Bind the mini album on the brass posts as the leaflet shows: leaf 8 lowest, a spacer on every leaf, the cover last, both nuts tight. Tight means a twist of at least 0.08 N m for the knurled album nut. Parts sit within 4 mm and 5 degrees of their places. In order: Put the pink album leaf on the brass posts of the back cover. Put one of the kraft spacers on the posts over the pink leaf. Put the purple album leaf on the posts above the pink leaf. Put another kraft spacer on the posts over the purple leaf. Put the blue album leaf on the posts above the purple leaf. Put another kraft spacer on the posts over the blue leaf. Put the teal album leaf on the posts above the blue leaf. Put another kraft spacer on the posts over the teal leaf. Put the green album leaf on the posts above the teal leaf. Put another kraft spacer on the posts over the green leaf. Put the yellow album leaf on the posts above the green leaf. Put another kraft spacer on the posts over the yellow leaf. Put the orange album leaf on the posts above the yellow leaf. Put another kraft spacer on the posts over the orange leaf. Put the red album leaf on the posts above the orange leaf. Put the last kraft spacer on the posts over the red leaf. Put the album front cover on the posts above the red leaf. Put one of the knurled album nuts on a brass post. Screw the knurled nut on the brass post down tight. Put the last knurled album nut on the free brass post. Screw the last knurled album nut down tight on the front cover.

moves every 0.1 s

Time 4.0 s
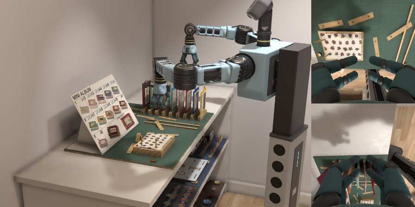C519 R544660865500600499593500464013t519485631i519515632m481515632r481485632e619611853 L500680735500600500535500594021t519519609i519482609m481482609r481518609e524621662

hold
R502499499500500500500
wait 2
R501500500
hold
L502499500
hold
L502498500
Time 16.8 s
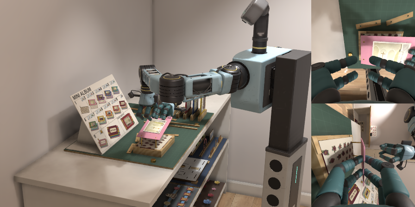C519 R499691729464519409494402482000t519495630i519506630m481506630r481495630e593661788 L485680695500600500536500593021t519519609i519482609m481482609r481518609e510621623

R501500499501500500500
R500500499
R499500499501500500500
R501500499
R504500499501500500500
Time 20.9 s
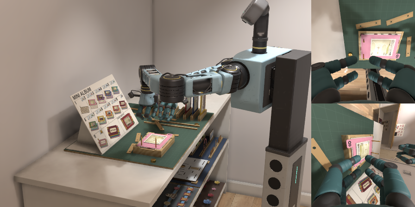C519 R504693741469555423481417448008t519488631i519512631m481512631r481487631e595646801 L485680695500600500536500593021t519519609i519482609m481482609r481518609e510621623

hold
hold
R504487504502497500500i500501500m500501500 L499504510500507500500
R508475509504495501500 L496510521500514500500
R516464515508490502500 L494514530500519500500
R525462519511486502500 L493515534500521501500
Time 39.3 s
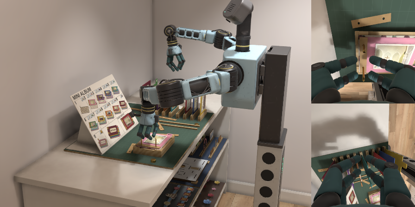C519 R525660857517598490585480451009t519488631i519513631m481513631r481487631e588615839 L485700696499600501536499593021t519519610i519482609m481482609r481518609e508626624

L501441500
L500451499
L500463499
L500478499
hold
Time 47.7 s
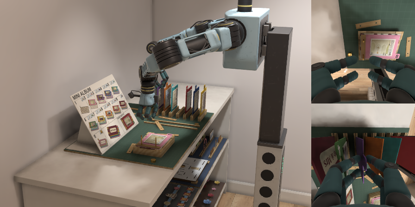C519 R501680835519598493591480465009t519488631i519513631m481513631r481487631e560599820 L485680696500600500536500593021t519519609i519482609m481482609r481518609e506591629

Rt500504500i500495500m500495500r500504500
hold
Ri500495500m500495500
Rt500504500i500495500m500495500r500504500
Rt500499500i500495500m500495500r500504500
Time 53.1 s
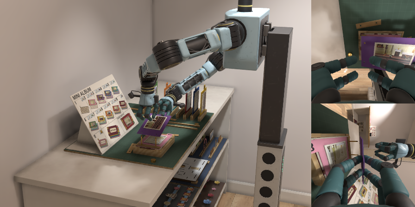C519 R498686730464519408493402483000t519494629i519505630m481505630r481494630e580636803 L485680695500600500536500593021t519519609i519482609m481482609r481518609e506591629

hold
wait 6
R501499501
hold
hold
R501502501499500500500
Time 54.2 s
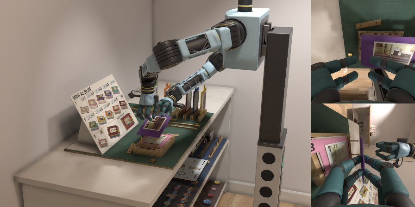C519 R498687730464519409493402482000t519494629i519505630m481505630r481494630e579636803 L486680695500600500536500593021t519519609i519482609m481482609r481518609e506591629

R501504501498500501500
R501506501497499501500
R500506500
R500506500
R500505500
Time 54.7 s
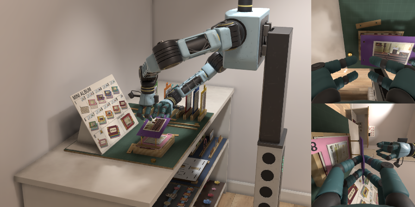C519 R498689730465516408494401485000t519494629i519505630m481505630r481494630e578637799 L486680695500600500536500593021t519519609i519482609m481482609r481518609e506591629

R502504500
R503502500
R502501501
hold
R501500502501500500500t500522487i500465471r500535472
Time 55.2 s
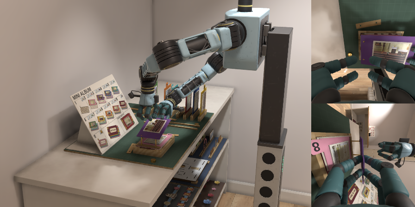C519 R498690730465516408494401485000t519494629i519505630m481505630r481494630e578637798 L486680695500600500536500593021t519519609i519482609m481482609r481518609e506591629

R502500501
R502500500
R501501499501500500500
R499501499
R499500499501500500500
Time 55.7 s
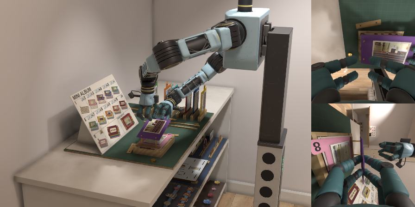C519 R498691730465517408494402484000t519493629i519505630m481505630r481494630e578637799 L486680695500600500536500593021t519519609i519482609m481482609r481518609e506591629

R501500499
R503499499501500500500
R502500500
R500500501
R501500501501500500500
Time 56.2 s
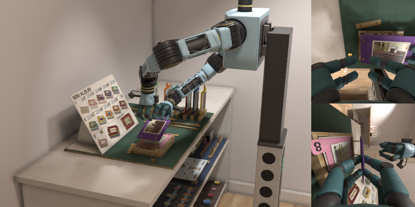C519 R498691730465518408494402483000t519493629i519505630m481505630r481494630e577637799 L486680695500600500536500593021t519519609i519482609m481482609r481518609e506591629

R503500501
R503500501
R501500501501500499500
R500501500
R500503500
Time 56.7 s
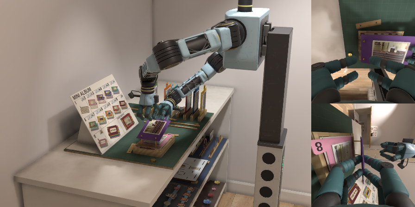C519 R498692730465520408493402481000t519493629i519505630m481505630r481494630e577637799 L486680695500600500536500593021t519519609i519482609m481482609r481518609e506591629

R501505500
R501507500
hold
R502503500
hold
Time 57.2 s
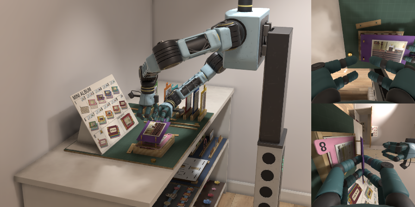C519 R498694730465520408493402481000t519493629i519505630m481505630r481494630e577637797 L486680695500600500536500593021t519519609i519482609m481482609r481518609e506591629

hold
hold
R501505501
R501511501
R501514500
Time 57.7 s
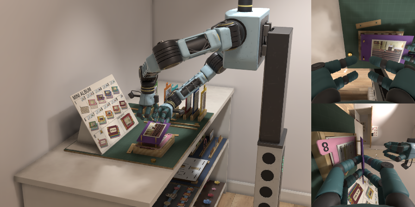C519 R498696730465520408493402481000t519493629i519505630m481505630r481494630e576638795 L486680695500600500536500593021t519519609i519482609m481482609r481518609e506591629

R501513500501500500500t500517491i500472480m500472480r500529480
R501509500505500499500t500506498i500490495m500490495r500511495
R501505500509501497500t500499500i500501500m500501500r500499500
R502503501511501496500t500497500i500503500m500503500r500497500
R502503502511500496500
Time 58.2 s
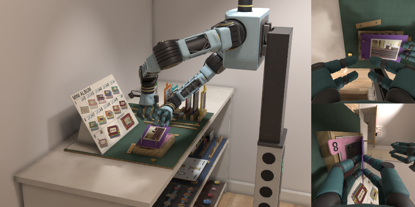C519 R498700730465528411490404474000t519491630i519507630m481507631r481491631e575637796 L486680695500600500536500593021t519519609i519482609m481482609r481518609e506591629

R504505507508500497500
R506506512
R508505517
R509503520501500500500
R509497523502500499500
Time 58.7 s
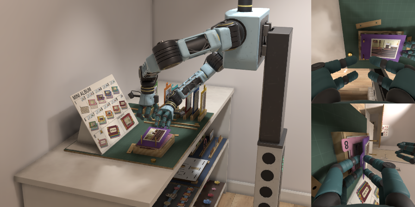C519 R500702735466536413487407467002t519490630i519508630m481508630r481490630e577636800 L485680695500600500536499593021t519519609i519482609m481482609r481518609e506591629

R509491523504499498500
R508485518508499497500
R505480512510500496500i500502500m500502500
R504477506512500496500t500499500i500503500m500503500r500499500
R503478504511500496500t500498501i500504501m500504501r500498501
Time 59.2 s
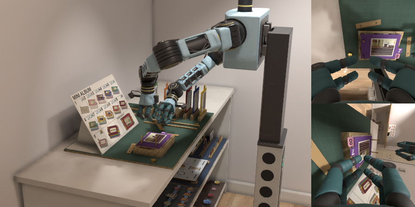C519 R502697742468547418483412456003t519490630i519509630m481509630r481490630e579629813 L486680695500600500536500593021t519519609i519482609m481482609r481518609e506591629

R503484503508500497500
Rr500498501
hold
Rt500499500i500501500
hold
hold
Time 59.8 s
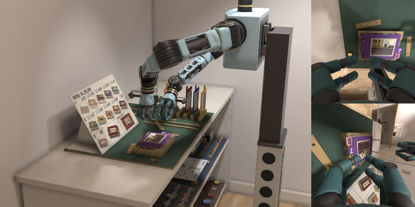C519 R503693743469554421481416450009t519487631i519512631m481512631r481488631e577623818 L486680695500600500536500593021t519519609i519482609m481482609r481518609e506591629

R503487505502496501500m500501500r500499500 L501503512500505500500
R505475510504492502500 L501508525501510500500e488503524
R507467516507486504500 L500512540502516501500
R509467519508482505500 L500515548503519501500
R509468520510480505500 L500516553503521501500
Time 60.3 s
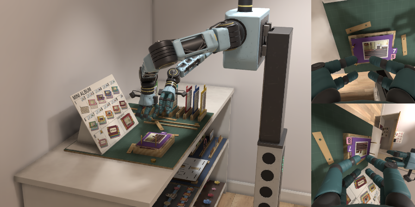C519 R505684747477558422491419443009t519487631i519513631m481513631r481487631e576615823 L485684706501600502550498587021t519519609i519482609m481482609r481518609e501594640

R510470519510478505500 L500517554504522501500
R510472518511478505500 L500517554504522501500
R510473517510478505500 L500517554504522501500
R509474515510478505500 L501517554504522501500
R508475514510478506500 L500516555504521502500
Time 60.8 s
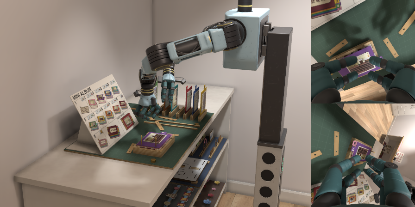C519 R509673755496568427516429432009t519487631i519513631m481513631r481487631e574605828 L485692729502600505575495566021t519519609i519482609m481482609r481518609e499601660

R508476512511478506500e488477501 L500516553504521502500
R508477511511478506500 L500515549504520502500
R507478509511478505500 L501513540504516501500
R507478508511478505500 L501509530503512501500
R506479507511478505500 L501505517502507501500
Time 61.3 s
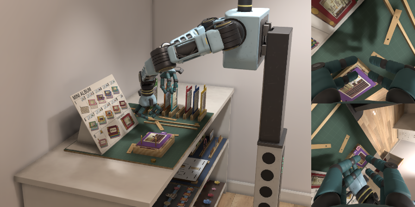C519 R512663760510579440544442431009t519487631i519513631m481513631r481487631e570596829 L485698749503600509589493544021t519519609i519482609m481482609r481518609e503607679

R506479507511478505500
R507479507511478505500 L501500501
R507479508511478506500
R508480509511478506500
R508481511511478505500
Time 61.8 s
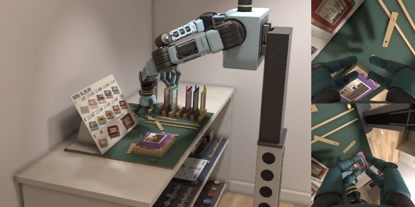C519 R515655764520589458569457441009t519487631i519513631m481513631r481487631e567588828 L485699751503599510591493541021t519519609i519482609m481482609r481518609e504608681

R509481514511478505500
R510482517511478505500
R512483522511479505500
R515485528510479505500
R519489539510481505500
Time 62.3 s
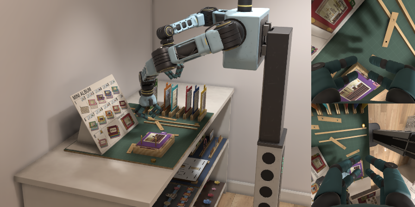C519 R519648773522595480587471460009t519487631i519513631m481513631r481487631e568582829 L485699751503599510591493541021t519519609i519482609m481482609r481518609e504608681

R522494550509483504500
R523499556507486503500
R523502555506489502500
R519502545504492501500e531496514
R515502533503495501500
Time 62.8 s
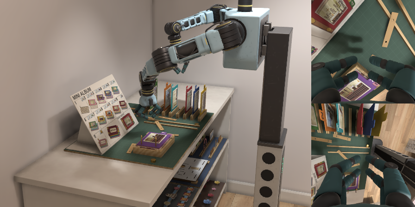C519 R528647795519598493595480476009t519487631i519513631m481513631r481487631e582579837 L485699752503599510591493541021t519519609i519482609m481482609r481518609e504608681

R509501518502497500500
hold
hold
hold
hold
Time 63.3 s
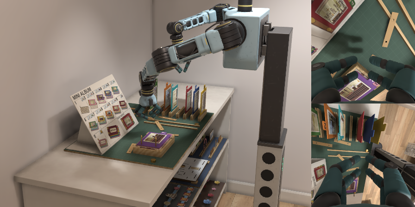C519 R530648800520598495596480478009t519487631i519513631m481513631r481487631e585579838 L485699751503599510591493541021t519519609i519482609m481482609r481518609e504608681

hold
hold
R501500498
R501500497
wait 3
B500499499
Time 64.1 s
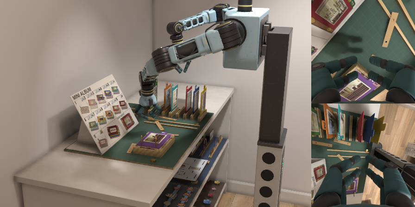C519 R530648800520598495596480478009t519487631i519513631m481513631r481487631e585579838 L485699751503599510591493541021t519519609i519482609m481482609r481518609e504608681

B499495489
B496487472
B493480456
B493477452
R505500504 B494481459
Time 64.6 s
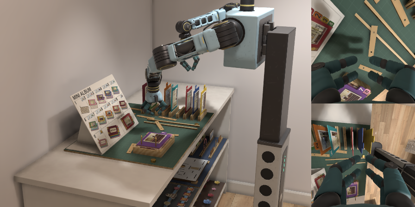C519 R545648813519598493593480468009t519487631i519513631m481513631r481487631e604579845 L495699770504599510595493531021t519519609i519482609m481482609r481518609e506608698

B497489476
hold
hold
hold
hold
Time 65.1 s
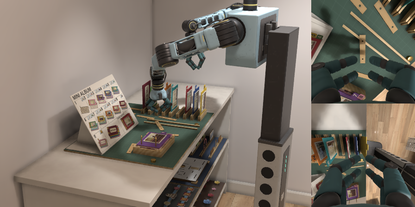C519 R549647816519598493591480464009t519487631i519513631m481513631r481487631e610579847 L498699776505599510596493527021t519519609i519482609m481482609r481518609e507608704

hold
hold
hold
hold
hold
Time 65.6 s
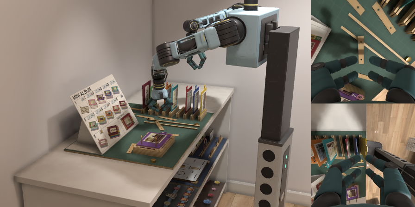C519 R551648818519598492591480464009t519487631i519513631m481513631r481487631e611579847 L499699777504599509596494527021t519519609i519482609m481482609r481518609e507608705

hold
L501499499
hold
L501500499
R501505499e498506500 L501505499e501507501
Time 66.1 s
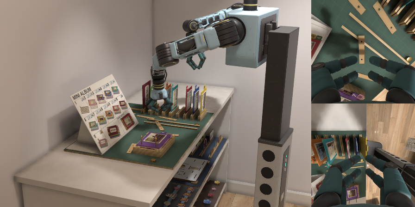C519 R551648818519598492591480464009t519487631i519513631m481513631r481487631e611579847 L499699777504599509596493527021t519519609i519482609m481482609r481518609e507608704

R500514498e498515500 L500514498e501515501
R500523498e498523500 L500523498e501523502
R500527498e498527500 L500527499e502528502
R500527499e498527500 L501527499e501528501
R501522499e499525500 L501522499e500525500
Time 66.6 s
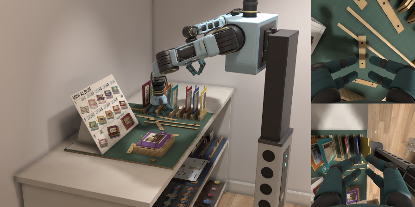C519 R551657818519598492591480464009t519487631i519513631m481513631r481487631e611587847 L499708777504599509596493527021t519519609i519482609m481482609r481518609e508617705

R501513499
hold
hold
hold
R500509499
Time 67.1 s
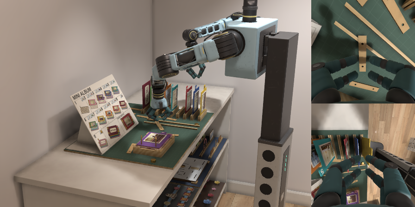C519 R551660818519598492591480464009t519487631i519513631m481513631r481487631e611591847 L499711777504599509596493527021t519519609i519482609m481482609r481518609e507620704

R499517499
R499521500
R500519500
R500512499
hold
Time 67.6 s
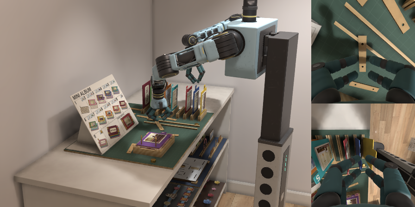C519 R550667818519598492591479464009t519487631i519513631m481513631r481487631e610594847 L499711777504599509596493527021t519519609i519482609m481482609r481518609e507620704

hold
hold
L500509500
L500517502500499501500
L500519503
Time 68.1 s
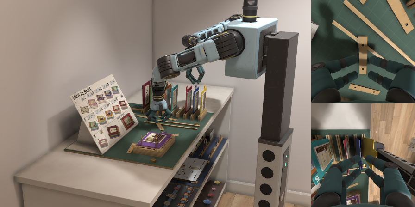C519 R550668818519598493591480464009t519487631i519513631m481513631r481487631e610594847 L499715777504599509596494528021t519519609i519482609m481482609r481518609e509622706

L500515502
L500511501
L501510499
L501509499
L501508500
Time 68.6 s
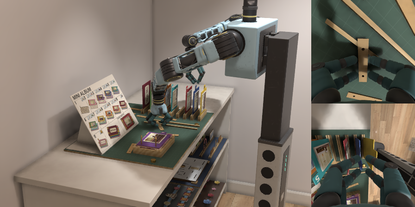C519 R550668818519598492591480464009t519487631i519513631m481513631r481487631e610594847 L499720778503600509596494528021t519519609i519482609m481482609r481518609e512625709

hold
L501502499
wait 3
L500500498
hold
L501500499
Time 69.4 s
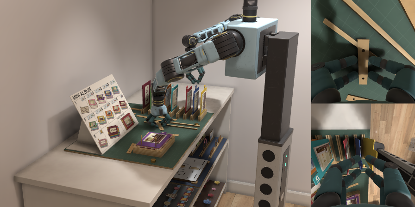C519 R550668818519598492591480464009t519487631i519513631m481513631r481487631e610594847 L499721778503599509596494528021t519519609i519482609m481482609r481518609e513626709

hold
L501500499t500500501
hold
Lt500500501
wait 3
L500501499
Lt500501501
hold
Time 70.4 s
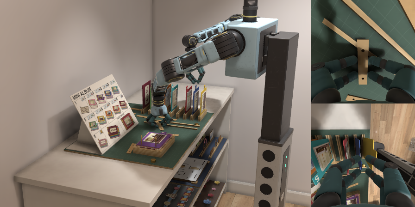C519 R550668818519598493591480464009t519487631i519513631m481513631r481487631e610594847 L499721778503599510596494528020t519518609i519482609m481482609r481518609e513626710

Lt500501502
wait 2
Lt500500501i500501500m500501500r500499499
Lt500495500i500505500m500505500r500495499
Lr500495500
L500501498t500495500i500505500m500505500r500495500
Lt500496500m500502500r500498500
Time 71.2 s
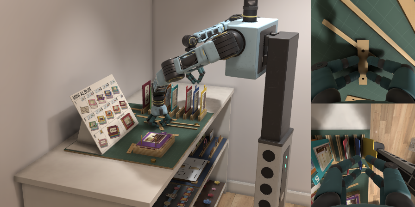C519 R550668818519598492591480464009t519487631i519513631m481513631r481487631e610594847 L499721779503599510596494528012t519514609i519485609m481486609r481514609e513626710

Lt500500499i500501499m500501499r500499499
Lt500499499i500503498m500503498r500496498
Li500503498
Lt500498499i500504498m500503498r500496498
hold
Li500503499
hold
hold
L500499499
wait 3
L501500498i500502499m500503499r500497499
Lt500499500i500501500m500501500r500499500
Lt500501500i500499500m500499500r500501500
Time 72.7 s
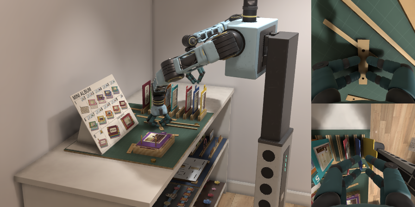C519 R550668818519598492591480464009t519487631i519513631m481513631r481487631e610594847 L499721778503600509596494528010t519513608i519487608m481487608r481513608e513626710

Lt500503500i500497500m500497500r500503500
Lt500504500i500496500m500496500r500504500
hold
Li500497500
Lt500501500
Lt500497501i500504501m500504501r500496501
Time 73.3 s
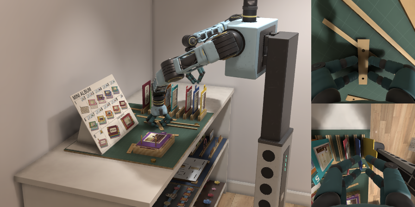C519 R550668818519598492591480464009t519487631i519513631m481513631r481487631e610594847 L499721778503600509596494528018t519517608i519483608m481483608r481517608e513626710

Lt500496501i500504501
Lt500496501i500504501m500504501r500496501
Lt500495500i500505500m500499500r500501500
Lt500500499i500502498m500502498r500498498
Lt500499498i500503497m500504497r500496497
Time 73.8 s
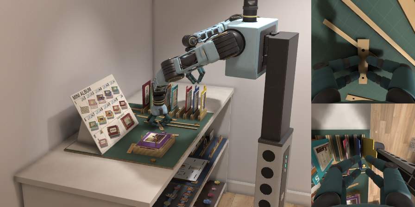C519 R550668818519598492591480464009t519487631i519513631m481513631r481487631e610594847 L499721778503599510596494528010t519513609i519487609m481487608r481514608e513626710

hold
Li500503499m500504499r500496499
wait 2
R501509499500499500500 L501497498t500498500m500504498r500496498
R501519499 L501493498
R501526499 L500487499
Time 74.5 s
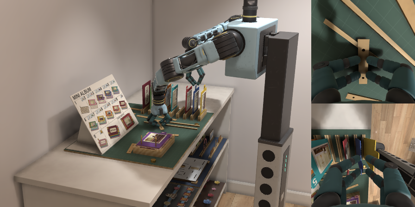C519 R550672818519598492591480465009t519487631i519513631m481513631r481487631e609595847 L499720778503600509596494528010t519513609i519487609m481487609r481513609e513626709

R501526498 L499481497500499500500t500498499
R501523498 L498474487500495499500
R501518498t500504500i500495500m500495500r500505500 L497471474500491499500m500504497
R500511498501500501500 L495473457500486498500
Rt500504500i500495500m500495500r500505500 L493479443500483497500
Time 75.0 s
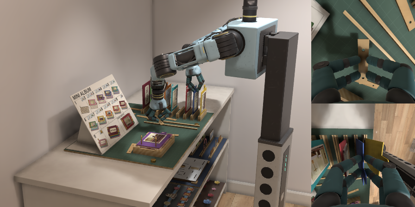C519 R550680818519598493591480465002t519490631i519509631m481509631r481491631e607599846 L497709769503599510592494539009t519513609i519487609m481487609r481513609e504619699

Rt500504500i500495500m500494500r500505500 L491484435500481496500
Rt500504500r500503500 L491486432500480496500
Rt500504498i500493497m500493497r500507497 L491486432500480496500
Rt500513493i500478487m500478487r500522487 L491486431500480496500
R501500500t500522486i500466475m500466474r500534475 L491486431500480495500
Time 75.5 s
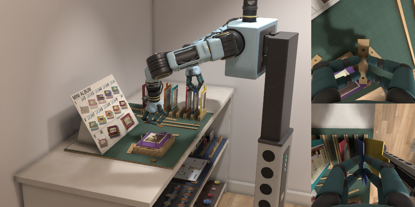C519 R550680818518598493591480465000t519493630i519506631m481506631r481493631e608599846 L493703741504599512577489563009t519513609i519487609m481487609r481513609e499612671

Rt500524484i500463471m500463470r500537471 L491487431500480495500
Ri500464471 L491487432500479496500
L491487432500479496500
Rt500522486 L491486432500480496500
L491486433500480496500
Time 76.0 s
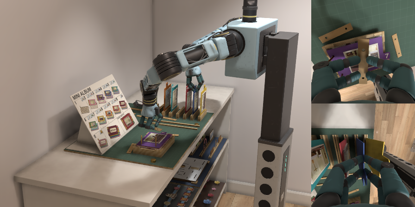C519 R550680818518598493592480465000t519494629i519506631m481506631r481494630e608599846 L489697713506599515554484583009t519513609i519487609m481487609r481513609e506606644

L491489438499482496500
L493493446499483497500
L496501464499488498500
L498508481500493499500
L500509494
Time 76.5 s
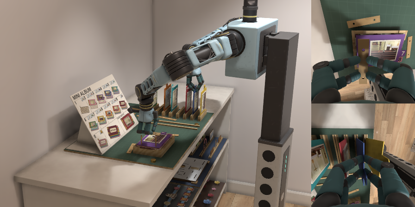C519 R550680818518598493592480465000t519494629i519506631m481506631r481494630e608599846 L486697695506598516536483591009t519513609i519487609m481487608r481513609e515602630

hold
L501501500499500500500
hold
hold
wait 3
L501499501
